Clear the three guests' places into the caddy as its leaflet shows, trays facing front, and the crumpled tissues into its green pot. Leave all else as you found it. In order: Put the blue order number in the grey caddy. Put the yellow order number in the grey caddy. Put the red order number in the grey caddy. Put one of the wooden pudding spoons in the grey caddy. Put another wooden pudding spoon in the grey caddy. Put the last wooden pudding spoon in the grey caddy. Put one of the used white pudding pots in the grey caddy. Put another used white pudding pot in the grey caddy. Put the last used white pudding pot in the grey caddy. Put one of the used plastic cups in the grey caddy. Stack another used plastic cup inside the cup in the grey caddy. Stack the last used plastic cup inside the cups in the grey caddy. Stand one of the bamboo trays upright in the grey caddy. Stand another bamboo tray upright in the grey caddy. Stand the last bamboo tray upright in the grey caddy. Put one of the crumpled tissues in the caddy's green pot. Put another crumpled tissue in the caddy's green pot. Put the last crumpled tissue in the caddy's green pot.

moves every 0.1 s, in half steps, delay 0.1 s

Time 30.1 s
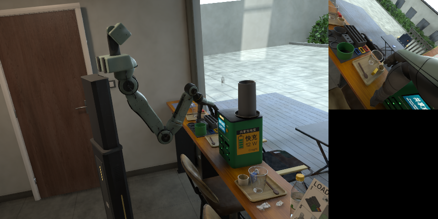C519 R555666682500600500586500551115t519487648i527625649m505626650r484626645e481678653

hold
R493502490
R478504475501500498500
R466506459502500494500
R455510447502500492500
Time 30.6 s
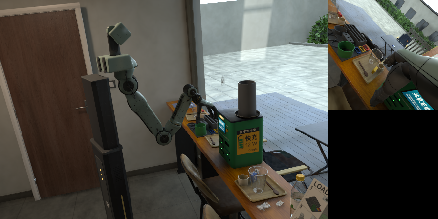C519 R550668675503600501586497551115t519487648i527625649m505626650r484626645e476680650

R448512435500500494500
R446516422500500494500
R459524411502498494500
R476532402501498496500
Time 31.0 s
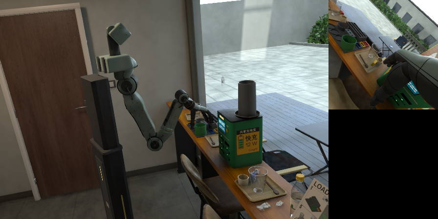C519 R540672657509600502585491552115t519487648i527625649m505626650r484626645e462685643

R490536399499500496500
R497540401499502496500
R501538411499502496500
R501532423499502496500
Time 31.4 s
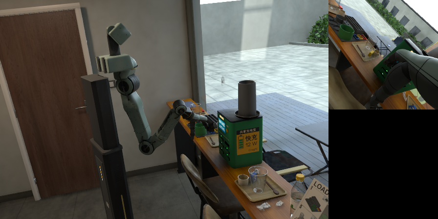C519 R539680636513599503585487551115t519487648i527625649m505626650r484626645e453687639

R499528437
R500522448499500498500
R500514465
R500506485
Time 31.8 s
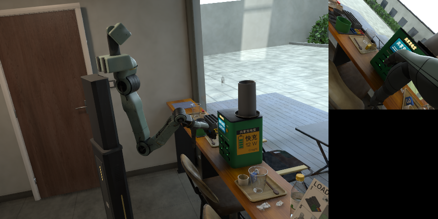C519 R539684626515599503585486551115t519487648i527625649m505626650r484626645e451687637

hold
R500500500
hold
R500500500
R501500502
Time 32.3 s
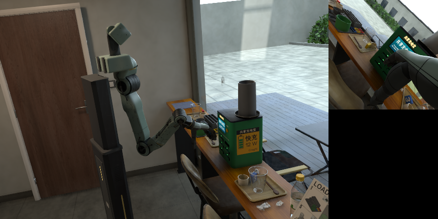C519 R539684626514599503585486551115t519487648i527625649m505626650r484626645e451687637

B500500499
B500500498
B500500498
R499500502 B500500497
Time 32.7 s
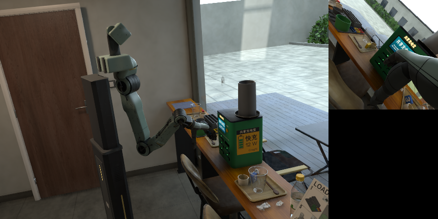C519 R539684626514599503585486551115t519487648i527625649m505626650r484626645e451687637

R499500504 B500500497
R501498504500498500500 B500500496
R500498506 B500500496
R500500506 B500500495
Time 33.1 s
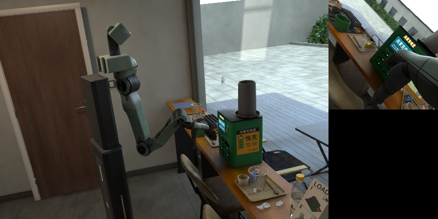C519 R539684626514599503585486551115t519487648i527625649m505626650r484626645e451687637

R500500506500498500500 B500500495
R500500508 B500500494
R500500508500498500500 B500500494
R500500508 B500500494
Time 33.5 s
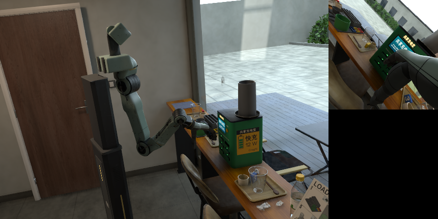C519 R539684625514599502585486550115t519487648i527625649m505626650r484626645e451687637

R501500511500498500500 B500500493
R501500511500496500500 B500500492
R501500513 B500500492
R501500513500498498500 B500500492
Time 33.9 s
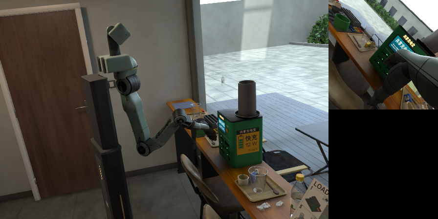C519 R539684625514599502586486550115t519487648i527625649m505626650r484626645e451687636

R501500515500496498500 B500500491
R499500514500496500500 B501500490
R501500515 B501500490
R503500517500496500500 B500500490
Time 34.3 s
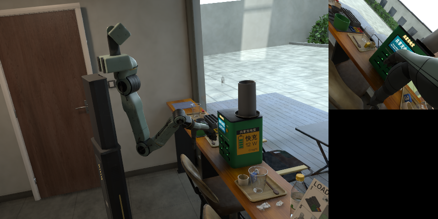C519 R539684625515599502586486550115t519487648i527625649m505626650r484626645e451688636

R501500516500494500500 B500500489
R499500516 B500500488
R501500516502496500500 B500500488
R503500519502494500500 B500500488
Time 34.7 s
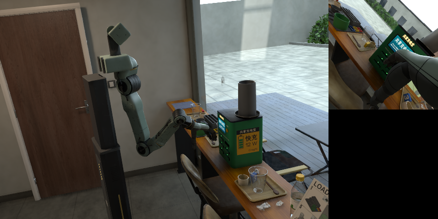C519 R539684624515599502586486549115t519487648i527625649m505626650r484626645e451688636

R503500521500494500500 B500500487
R501500522500496500500 B500500487
R501498522500496500500 B500500487
R501498520500494500500 B500500486
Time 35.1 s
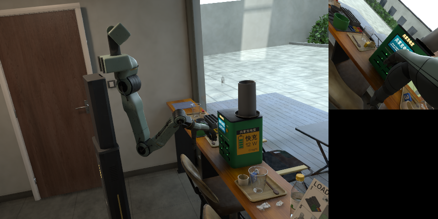C519 R539684624515599502586486549115t519487648i527625649m505626650r484626645e451688635

R502500520500494500500 B500500485
R502502522500494500500 B500500485
R502500524500494500500 B500500485
R502498526500494500500 B501500484
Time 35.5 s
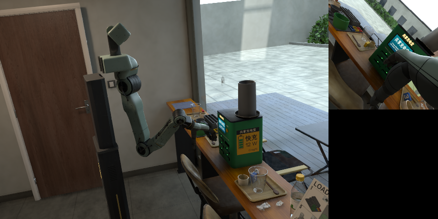C519 R539684624514599502586487549115t519487648i527625649m505626650r484626645e451688635

R502500526502494500500 B501500484
R502500526502494500500 B500500484
R503500526500494498500 B500500483
R501500526500494498500 B500500483
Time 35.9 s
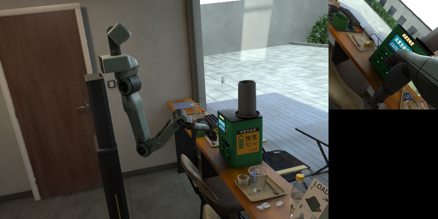C519 R539684624515599502586486549115t519487648i527625649m505626650r484626645e450688634

R501500528500492500500 B500500482
R502500528500492500500 B500500482
R502500528502494500500 B500500482
R503500530502494500500 B500500482
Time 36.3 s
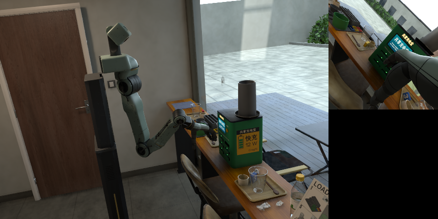C519 R539684623515599502586486549115t519487648i527625649m505626650r484626645e450688634

R501500532500492500500 B500500481
R502500532500492500500 B501500480
R502500532500492500500 B501500480
R503500532500492500500 B500500480
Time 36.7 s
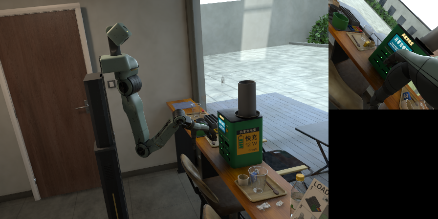C519 R539684623515599502586486549115t519487648i527625649m505626650r484626645e450688633

R503500532502492500500 B500500480
R502498534502492500500 B500500479
R502500534500492500500 B500500479
R503500534500492500500 B500500479
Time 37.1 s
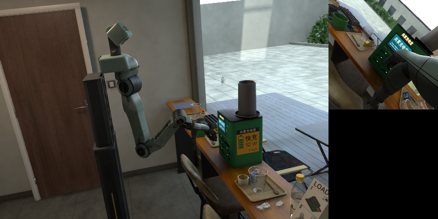C519 R539684623515599502586486548115t519487648i527625649m505626650r484626645e450688632

R503500534502492500500 B500500479
R502500536502490500500 B500500478
R501500536500490500500 B501500478
R501498535500492500500 B501500478
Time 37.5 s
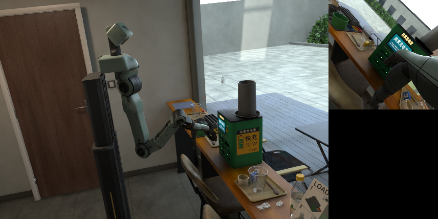C519 R539684623514599502586486549115t519487648i527625649m505626650r484626645e449688631

R504500536500492500500 B500500478
R503500536502490500500 B500500477
R502500537502490499500 B500500477
R502500537500492500500 B500500477
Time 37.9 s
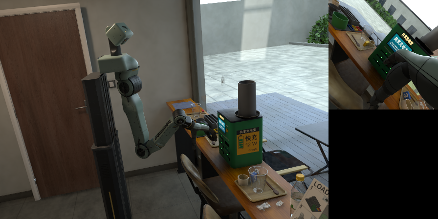C519 R539684623514599502586486549115t519487648i527625649m505626650r484626645e449688630

R503500539500492500500 B500500477
R502500539502490499500 B501500477
R503500539502490499500 B501500476
R504500539502490499500 B500500476
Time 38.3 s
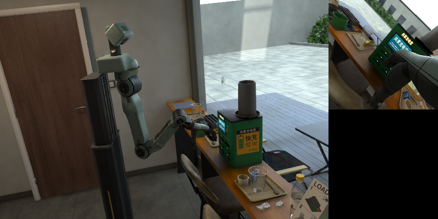C519 R539684623515599502586486548115t519487648i527625649m505626650r484626645e449688629

R504500539500490500500 B500500476
R501500540500490500500 B500500476
R502500540502490499500 B500500476
R502500539502490499500 B500500476
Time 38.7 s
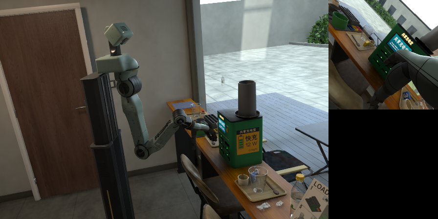C519 R539684623514599502586487549115t519487648i527625649m505626650r484626645e448688628

R503498539500490500500 B501500475
R504498540500490500500 B501500475
R505500540502490499500 B500500475
R503500542502490499500 B500500476
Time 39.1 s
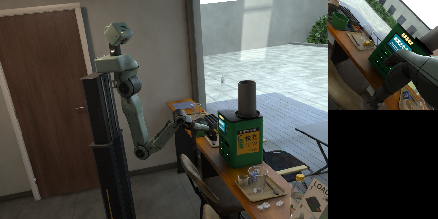C519 R539684622515599502586486548115t519487648i527625649m505626650r484626645e448688627

R502500543500490500500 B500500475
R501500541500490500500 B500500475
R504500540502490499500 B500500475
R503500541502490499500 B501500475
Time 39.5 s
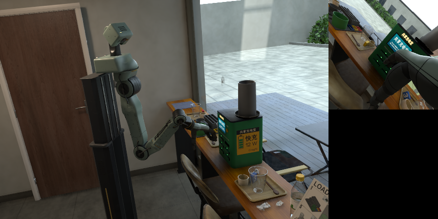C519 R539684623515599502586487549115t519487648i527625649m505626650r484626645e447688626

R502500542500490500500 B501500475
R503500542500490500500 B500500475
R503498540502490499500 B500500475
R503498540502490499500 B500500475
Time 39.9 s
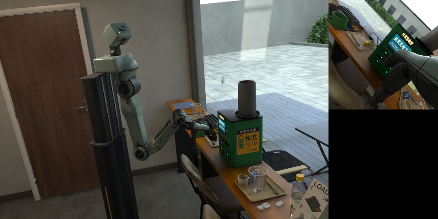C519 R539684623515599502586486548115t519487648i527625649m505626650r484626645e446688624

R504500540502490499500 B500500475
R503500541501490502500 B500500475
R503500543501490502500 B500500475
R504500543501490499500 B500500475
